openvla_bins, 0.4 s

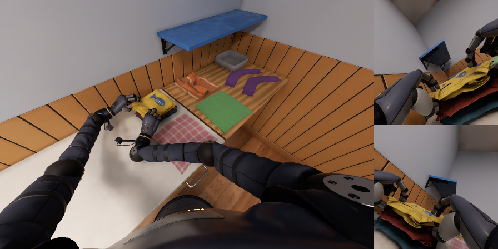R -184 -49 676, 5 -41 91, 29 -87 -41, 27, tips 16 26 124, 24 67 125, 6 68 125, -10 40 66, -21 39 59. L -286 -121 730, 63 -10 77, -39 82 43, 26, tips 15 -27 124, 23 -68 125, 6 -68 125, -10 -40 66, -22 -39 59. Base. Head -11 53. Camera 1378, 0 -60 -80

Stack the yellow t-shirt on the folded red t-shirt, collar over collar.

126 142 117 128 128 128 88 128 128 128 128 128 128 128 128 128 128 128 128 128 128 128 112 135 122 129 128 128 91 128 128 128 128 128 128 128 128 128 128 128 128 128 128 128 128 128 128 128 128
